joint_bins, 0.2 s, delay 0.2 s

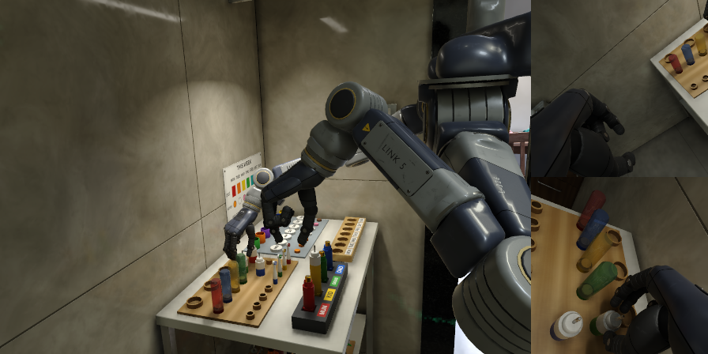R joints 24 63 -85 45 96 -47 -51, 622 -101 66, -1 0 -100, 51 86 0, 30, tips 15 25 124, 24 69 125, 6 70 125, -10 40 66, -21 39 60. L joints 92 64 -68 140 64 -94 34, 342 278 303, 0 0 -100, -100 1 0, 14, tips 15 -27 124, 15 -67 126, 6 -44 74, -10 -40 66, -21 -39 60. Torso joints 682. Base. Camera 154 843 545, 36 -90 -23, -93 -36 -6

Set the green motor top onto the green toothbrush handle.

128 128 128 128 128 128 128 49 128 130 128 128 126 128 128 126 128 128 128 128 128 128 128 128 128 128 128 128 128 128 37 128 128 128 128 128 128 128 128 128 128 128 128 128 128 128 128 128 128 128
